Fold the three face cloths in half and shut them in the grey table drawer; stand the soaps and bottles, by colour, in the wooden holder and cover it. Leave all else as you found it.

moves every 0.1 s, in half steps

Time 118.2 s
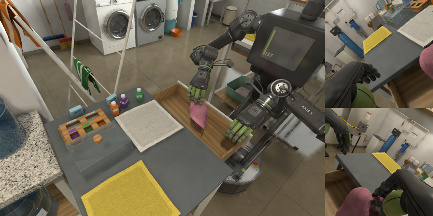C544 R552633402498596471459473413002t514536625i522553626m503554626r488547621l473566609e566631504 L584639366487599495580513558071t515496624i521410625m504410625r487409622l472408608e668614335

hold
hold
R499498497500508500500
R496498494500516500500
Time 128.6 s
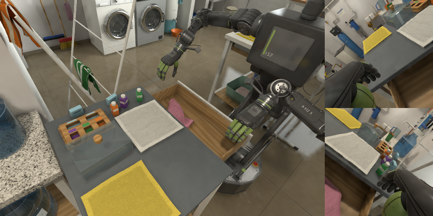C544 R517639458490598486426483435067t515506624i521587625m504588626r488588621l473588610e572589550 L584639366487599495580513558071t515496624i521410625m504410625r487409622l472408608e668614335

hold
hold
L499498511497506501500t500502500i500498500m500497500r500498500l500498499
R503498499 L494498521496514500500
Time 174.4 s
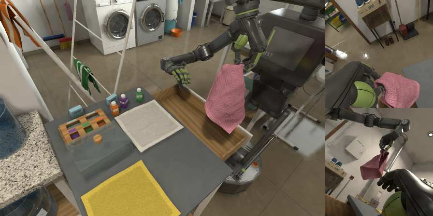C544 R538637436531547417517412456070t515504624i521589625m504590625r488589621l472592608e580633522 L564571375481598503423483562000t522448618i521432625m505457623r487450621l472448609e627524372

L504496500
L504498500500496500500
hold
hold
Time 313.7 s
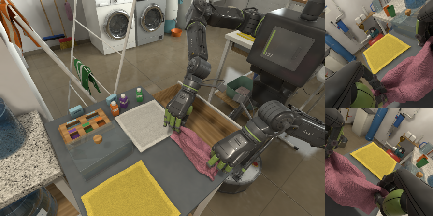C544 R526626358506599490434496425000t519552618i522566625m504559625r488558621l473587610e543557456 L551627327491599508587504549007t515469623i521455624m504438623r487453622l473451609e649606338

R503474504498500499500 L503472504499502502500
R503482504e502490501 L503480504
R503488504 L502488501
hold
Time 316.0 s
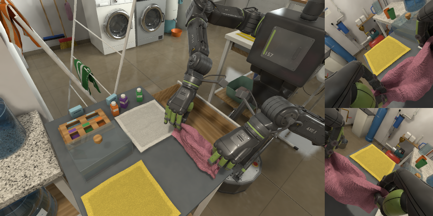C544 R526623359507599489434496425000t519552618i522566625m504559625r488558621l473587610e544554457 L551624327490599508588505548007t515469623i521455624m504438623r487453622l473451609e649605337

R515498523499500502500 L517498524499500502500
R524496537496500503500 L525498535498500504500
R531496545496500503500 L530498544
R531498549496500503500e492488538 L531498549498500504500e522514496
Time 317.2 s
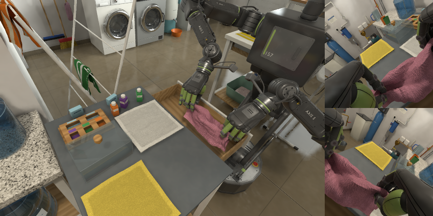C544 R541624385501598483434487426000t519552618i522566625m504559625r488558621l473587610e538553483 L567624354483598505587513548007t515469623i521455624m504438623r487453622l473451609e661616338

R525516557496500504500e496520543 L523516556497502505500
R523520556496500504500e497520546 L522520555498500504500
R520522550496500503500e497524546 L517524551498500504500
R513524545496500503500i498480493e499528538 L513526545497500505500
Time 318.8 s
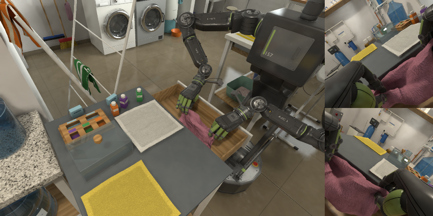C544 R542659410484592464439462431000t519552618i521566626m504559625r488557621l473587610e540585506 L567659378461592493581538545007t515468623i521454624m504438623r487453622l473451609e673636354

R485548490491500509500m500490496 L486548488492500512500t504467485
R494548495 L494548495496500507500
R507546504500500500500t501516491e504526484 L507548504502500501500
R519542512504500496500 L518544513505500494500m500503499
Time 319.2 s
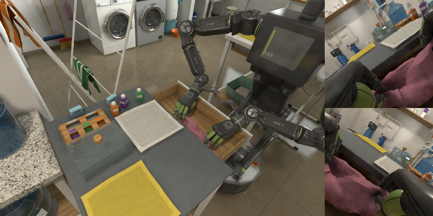C544 R540669409481590460441457432000t518552618i521566626m503558625r488557621l473587610e541593503 L565669377457590490579543544007t515468623i521453624m504438623r487453622l473451609e675639358

R525538517509500491500 L524538519505500489500
R530532521513500488500 L530532521507500486500e504502502
R530526524515500487500 L531526522509500482500
R532520525518500487500 L530520524510500480500
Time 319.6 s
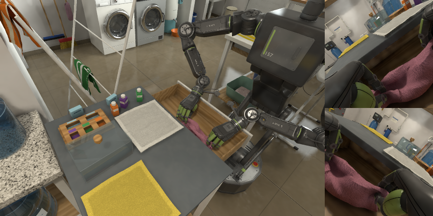C544 R546678414489594468437468429000t518552618i521566626m503558625r488557621l473587610e542595503 L571678382467594495583532546006t515468623i521453624m504439623r487453622l473451609e677639359

R535518524519500485500 L533518528513500479500
R537516525519500485500 L536516527513500479500
R536514527516500486500 L536514527512500481500
R531508522513500488500t501517490 L530510524508500484500
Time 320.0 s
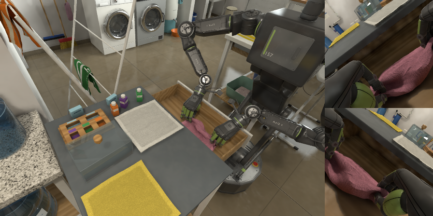C544 R553682419498598480435483426000t518552618i521566626m503558625r488557621l473587610e541594502 L578682388479598503586517547006t515468623i521454624m504439623r487453622l473451609e677640360

R522504518511500492500e502500505 L522506518505500489500
R513502509 L512500508503500495500
R505500503
hold
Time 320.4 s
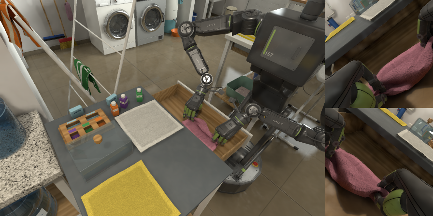C544 R557683423503599485434491425000t518552618i521566626m503558625r488557621l473587610e541594503 L582683391486599506587509548006t515468623i521454624m504439623r487453622l473451609e678640361

hold
L502498501
hold
R501498498
R502498496
hold
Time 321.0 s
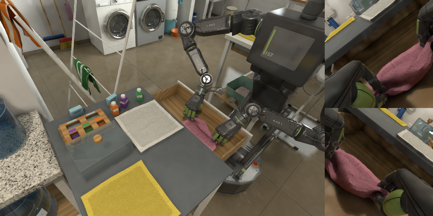C544 R557683422503599485435491425000t518552618i521566626m503558625r488557621l473587610e541594503 L582683391486599506587509548006t515468623i521454624m504439623r487453622l473451609e678640361

hold
hold
Rt500512494i500483494m501494497r499502501 Lt503472488i498514493m500499500r500496501l499497502
Rt498491503i500498499m501508500r499514502l500502499 Lt501492497i500493501m500489502r499485502l496486504
Rt497464507i500515500m500524501r499525501 Lt500517501i500468503m500479503r498469502l498470502
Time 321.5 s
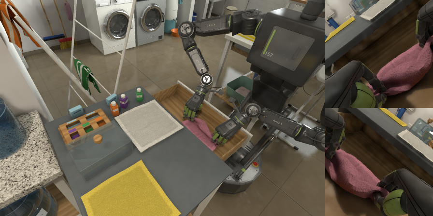C544 R557683422503599485435491425000t518550619i521566626m504561625r487564623l473587610e541594503 L582683391486599506587509548009t515466623i521450625m504433624r487445623l470442612e678640361

Rt496456507i499521500m500528501l500501500 Lt500527501i501462501r499464499l502468499
Rt497458503i500522500m500523500l500503499 Lt500531501i499469499m500480500r502470497l503475497
Rt499480499i500511499m500510499r501510499 Lt500517500i499477497m500487499r504480496l502487497
Rt500493499 Lt500505500i498484497r504486496l501494498
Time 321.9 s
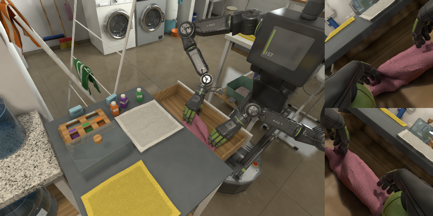C544 R557683422503599485434491425067t515506624i521588625m504587625r487583622l473589609e541594503 L582683391486599506587509548067t515494624i521416625m504409625r487412621l472413610e678640361

Li499488497
Rt500501500 Li499492498m499503500l501499500
Li499495499m499507500r502498500
Li499497500m499509500r501500501
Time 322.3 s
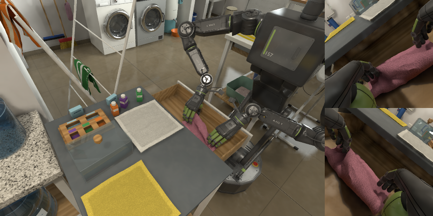C544 R557683422503599485434491425067t515506624i521588625m504587625r488588622l473589609e541594503 L582683391486599506587509548074t515494624i521408623m504402625r488406619l473411609e678640361

Li499498501m499511500r501501501l500499500
Li499499501m499513500r501502502l500499500
Li499499501m499513500r501502502
Li499499501m499513500
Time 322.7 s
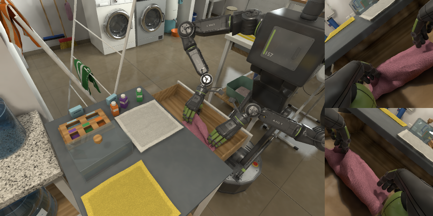C544 R557683422503599485434491425067t515506624i521588625m504587625r488588622l473589609e541594503 L582683391486599506587509548069t515494624i521412625m504408625r488412621l473410609e678640361

Lm499513499r501500501
Lm500512499
Lm500512499
Li500496500m500512498r501496500
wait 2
Li500495499r500494500
Lm500511498
Lr500493500
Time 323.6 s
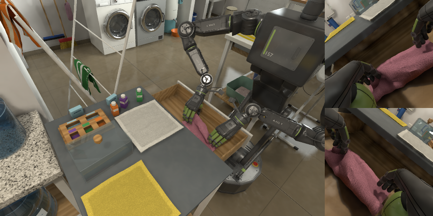C544 R557683422503599485434491425067t515506624i521588625m504587625r488588622l473589609e541594503 L582683391486599506587509548066t515494624i521414626m504412625r487414622l473410609e678640361

Li500494499m500511498
Lr501495500
hold
Li499495500m500505499
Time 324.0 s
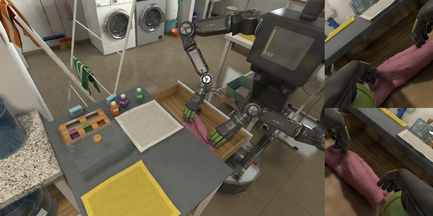C544 R557683422503599485434491425067t515506624i521588625m504587625r488588622l473589609e541594503 L582683391486599506587509548064t515494624i521411625m504420624r488408622l473410609e678640361

Lm500502500r501501500
L502500496m500499500
Li499499500m500498501r500502500
Li499500500m501497501r500503500
Lm501496501r500504500
Li500502500m501495500
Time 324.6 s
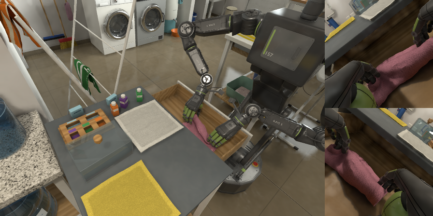C544 R557683422503599485434491425067t515506624i521588625m504587625r488588622l473589609e541594503 L582683390486599506587509548065t515494624i521409625m504419625r488409622l473410609e678640361

Lm500495500r500503499
Li500504500m500494500
Lm500494501r500502500
Li499504500m500494501
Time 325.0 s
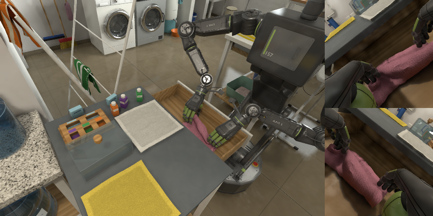C544 R557683422503599485434491425067t515506624i521588625m504587625r488588622l473589609e541594503 L582683390486599506587509548067t515494624i521410625m504414625r488413621l473410609e678640361

Li499505501
Lm501495500r499500500
Li499505500m501496500r500499500
hold
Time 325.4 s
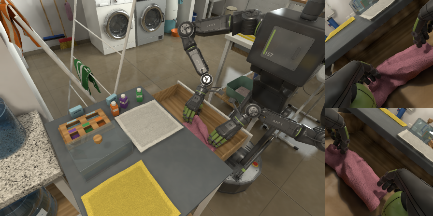C544 R557683422503599485434491425067t515506624i521588625m504587625r488588622l473589609e541594503 L582683390486599506587509548067t515494624i521413626m504411625r487413621l473410609e678640361

Lr500499500
Lm501499500
Li499501500
R502494501 L503492499i499500500
R502484501501502498500 L503484499501500498500m501500500e495494488
R500474500 L504474497i499499500m500501500
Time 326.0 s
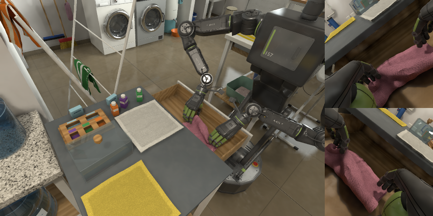C544 R557682422504599485434492425067t515506624i521588625m504587625r488588622l473589609e541593503 L582682390487599506587509548066t515494624i521415625m504411625r487412621l473410609e677640360

R499464502503500499500 L504466496503500499500
R499458502 L505458494503500499500
R499456502 L505456494i499499500m501502500
R498456499 L503456495i499498500
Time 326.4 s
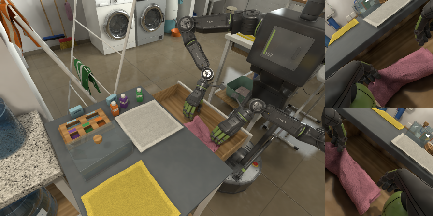C544 R556675422504599487434493425067t515506624i521588625m504587625r488588622l473589609e540588506 L582675389488599508587507548066t515494624i521414625m504411625r487412621l473410609e676638358

R496458500e496470507 L501456494
R496458500 L499456493m501503500
R494456499 L499458493i500497500
R494456499 L499458493e483488485
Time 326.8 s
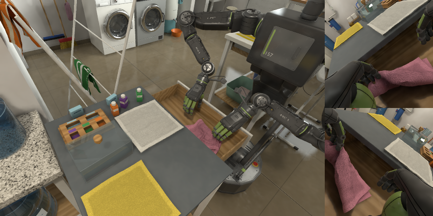C544 R555666422504599487434493425067t515506624i521588625m504587625r488588622l473589609e540582508 L582666388488599508587507548066t515494624i521414625m504411625r487412621l473410609e674637356

R496456500 L499456493m501504499
R494458499 L502458492i499497500
R493458501499500502500 L502458492499500502500i499496500
R491458500 L501456489498500504500
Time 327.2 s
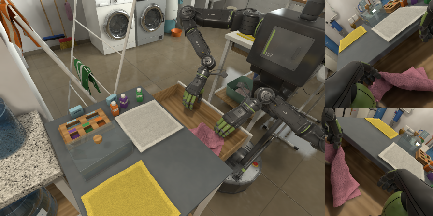C544 R553656422504599486434492425067t515506624i521588625m504587625r488588622l473589609e541577512 L582656386487599507587508548066t515494624i521414626m504412625r487412621l473410609e671634353

R490458502496500503500e505476516 L501458489
R493462501 L502462487499500502500m501504500
R495472502 L503470490498500504500
R497482501 L503482495
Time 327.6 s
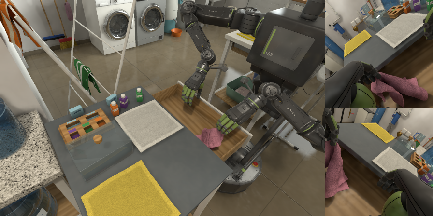C544 R551649423503599485434490425067t515506624i521588625m504587625r488588622l473589609e542573515 L581649384486599507587510548066t515494624i521413626m504412625r487412621l473410609e669632351

R500490500
R503496499499500502500
hold
Li499496499
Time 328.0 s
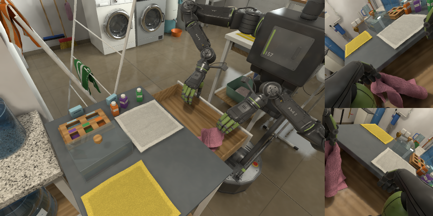C544 R550647423502599484434490425067t515506624i521588625m504587625r488588622l473589609e542572516 L581647383485599506587510548066t515494624i521413626m504413625r487412621l473410609e669632351

Lm501503501
hold
hold
hold
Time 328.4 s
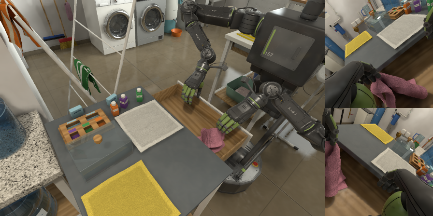C544 R550647423502599484434490426067t515506624i521588625m504587625r488588622l473589609e542572516 L581647383485599506587510548066t515494624i521412625m504413626r487412621l473410609e669632351

Li499498500
Lm501502499
hold
Li499499500
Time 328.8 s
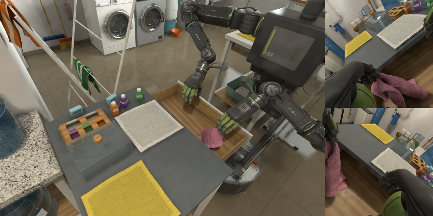C544 R550647423502599484434490426067t515506624i521588625m504587625r488588622l473589609e542572516 L581647383485599506587510548066t515494624i521412625m504413625r487412621l473410609e669632351

hold
hold
Lm501501500
hold
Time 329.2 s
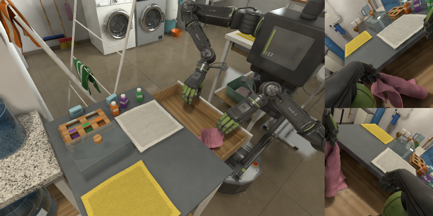C544 R550647423502599484434490426067t515506624i521588625m504587625r488588622l473589609e542572516 L581647383485599506587510548066t515494624i521412625m504414625r487412621l473410609e669632351

Li499500500
Lm501500500
hold
hold
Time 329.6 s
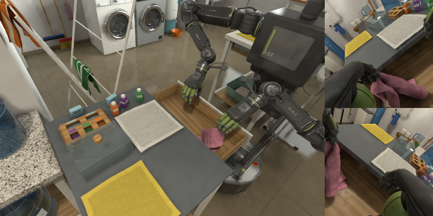C544 R550647423502599484434490426067t515506624i521588625m504587625r488588622l473589609e542572516 L581647383485599506587510548066t515494624i521412625m504414625r487412621l473410609e669632351

hold
Li499501500
hold
Lm500499500
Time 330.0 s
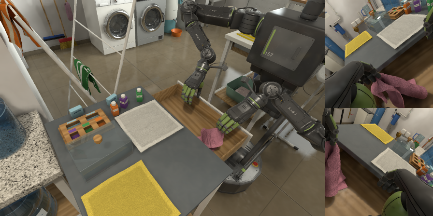C544 R550647423502599484434490426067t515506624i521588625m504587625r488588622l473589609e542572516 L581647383485599506587510548066t515494624i521412625m504414625r487412621l473410609e669632351

hold
Lm500499499
hold
Lt500499500i499502500m501501500r500501500
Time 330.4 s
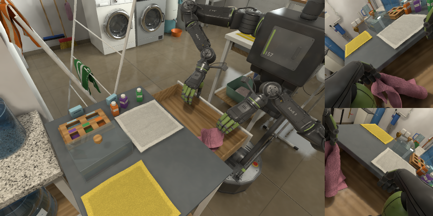C544 R550647423502599484434490426067t515506624i521588625m504587625r488588622l473589609e542572516 L581647383485599506587510548066t515494624i521412625m504414625r487412621l473410609e669632351

Lt500495500i500505500m501505500r500505500l500504500
hold
Lt500495500i500505500m500505500r500505500l500504500
Lt500496500i500505500m500505500r500505500l499504500
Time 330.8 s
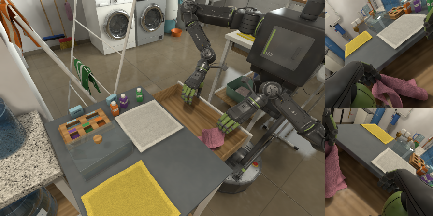C544 R550647423502599484434490426067t515506624i521588625m504587625r488588622l473589609e542572516 L581647383485599506587510548057t515489624i521417625m504418625r487417621l473414609e669632351

Lt500496500i500505500r500505500l500505500
Lt500496500i500505500m500505500r500505500l500505500
Lt500496500i500505500m500504500r500505500l500505500
Lt500496500i499505500m500504500r500505500l500505500
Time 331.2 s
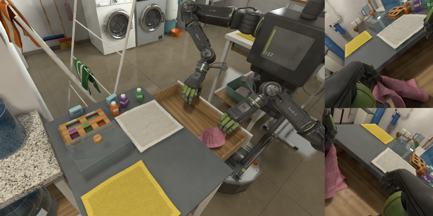C544 R550647423502599484434490426067t515506624i521588625m504587625r488588622l473589609e542572516 L581647383485599506587510548047t515485624i522422625m504424625r487423621l473420609e669632351

Lt500496500i499505500m500504500r500505500l500505500
Lt500496500i500505500m500504501r500505500l500505500
Lt500496500i500505500m500504501r500505500l500505500
Lt500496500i500506500m501504500r500505500l500505500
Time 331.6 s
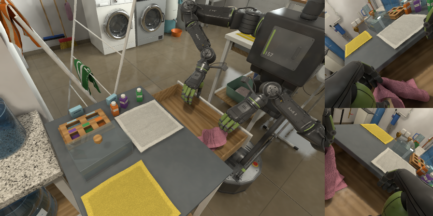C544 R550647423502599484434490426067t515506624i521588625m504587625r488588622l473589609e542572516 L581647383485599506587510548037t515480624i521428626m503429625r488429621l473427609e669632351

Lt500495500i500506500m501506500r500505500l500505500
Lt500495500i500506500m500505500r500505500l500505500
Lt500495500i500506500m500505500r500505500l500505500
Lt500495500i499506500m500505500r500505500l500505500
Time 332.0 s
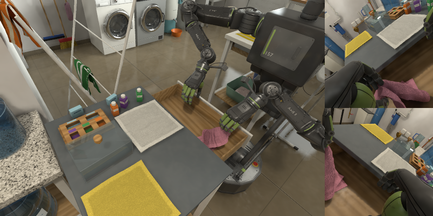C544 R550647423502599484434490426067t515506624i521588625m504587625r488588622l473589609e542572516 L581647383485599506587510548025t515475625i522434626m504436625r488435622l473433609e669632351

Lt500495500i499507500m500505500r500505500l500505500
Lt500495500i500507500m500505500r500505500l500505500
Lt500495500i500507500m500505500r500505500l500505500
Lt500495500i500508499m500505500r500505500l500505500
